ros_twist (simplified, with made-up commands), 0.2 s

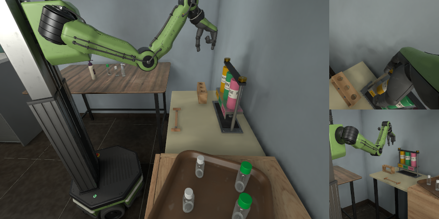R 675 -162 1095, 0 0 -100, 100 -2 0, 39, tips 15 10 124, 14 84 126, 6 44 74, -10 40 66. Base. Camera 238 -906 1292, 22 81 -55, 95 -30 -6

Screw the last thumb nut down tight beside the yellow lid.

finished: true
